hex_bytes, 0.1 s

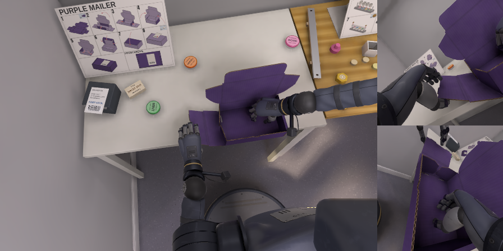R 209 934 356, -1 100 0, -95 -1 32, 28, tips 15 26 124, 21 68 125, 4 70 125, -13 70 121, -28 72 109. L -49 874 280, -5 79 61, 7 62 -79, 51, tips 15 -13 125, 21 -79 125, 4 -80 126, -13 -80 122, -27 -81 109. Base. Camera 1772, -8 94 34, 100 8 0

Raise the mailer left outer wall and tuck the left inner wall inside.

8008008008008008009D17FD7EA80380080080080080080080080080080080080087778F78F8057ED7C17B8800800800800800800800800800800800800800800800800800800
